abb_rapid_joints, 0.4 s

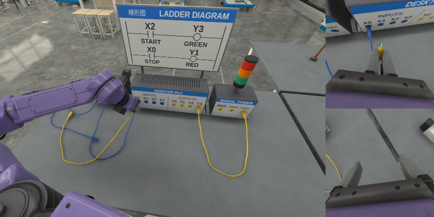R joints 149 112 55 135 34 117 -5, 410 -421 954, 49 -9 -86, -17 -98 0, 94. L joints 86 81 102 135 47 92 20, 459 266 908, 46 -6 -89, -13 -99 0, 11. Torso joints 638. Base. Head 20 48. Camera 124 26 1352, 63 22 -75, 33 -94 0
T_ROB_R: MoveAbsJ [149.5,112.3,55.4,135.2,33.9,116.9,-4.8], vmax, fine, tool0;
T_ROB_R: g_MoveTo 94.0;
T_ROB_L: MoveAbsJ [86.2,81.4,101.8,135.0,47.5,92.1,20.2], vmax, fine, tool0;
T_ROB_L: g_MoveTo 11.4;
Set_torso [637.7];
Set_base [0.0,0.0,0.0];
Set_head [19.5,48.4];

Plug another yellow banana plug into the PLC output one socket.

T_ROB_R: MoveAbsJ [149.1,112.3,55.7,135.2,34.2,116.6,-4.7], vmax, fine, tool0;
T_ROB_L: MoveAbsJ [87.5,53.0,98.8,125.2,32.6,106.1,37.5], vmax, fine, tool0;
T_ROB_L: g_MoveTo 0.0;
Set_base [0.1,0.0,0.0];
